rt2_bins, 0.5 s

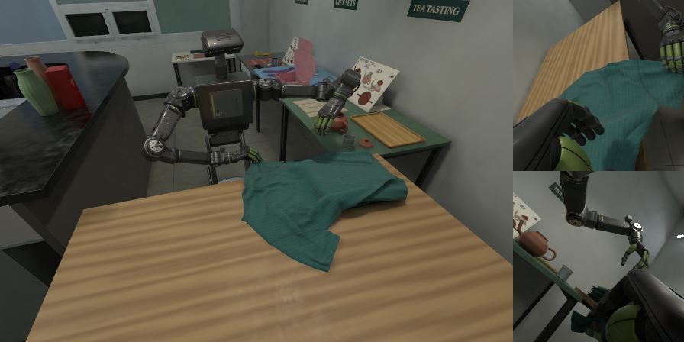R 280 114 781, 18 81 -56, 4 56 83, 0, tips 15 39 125, 20 51 126, 4 50 126, -12 47 122, -28 48 109. L 437 372 993, 0 0 -100, -41 91 0, 46, tips 15 -16 124, 21 -77 125, 4 -77 125, -12 -77 122, -28 -79 109. Base. Camera 1237 -122 1488, -76 18 -63, 25 97 -3

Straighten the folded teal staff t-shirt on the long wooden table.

0 126 128 141 126 149 123 255 128 128 128 128 128 128 128 128 128 128 128 128 128 128 128 128 128 128 128 128 128 134 128 128 128 128 128 128 128 128 128 128 128 128 128 128 128 128 128 128
